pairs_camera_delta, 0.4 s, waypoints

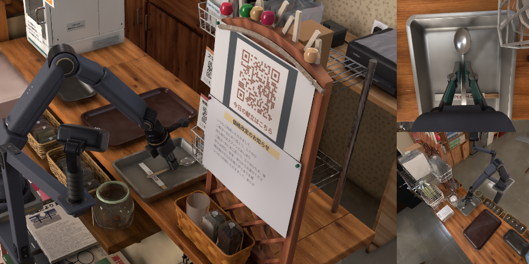R -79 98 1904, 29 60 75, 59 50 -63, 7. Camera 1224, 6 -81 -58

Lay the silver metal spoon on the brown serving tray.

position x=-4 y=-57 z=-20 rotation rx=+0.0 ry=+0.1 rz=-0.1 grip=-7
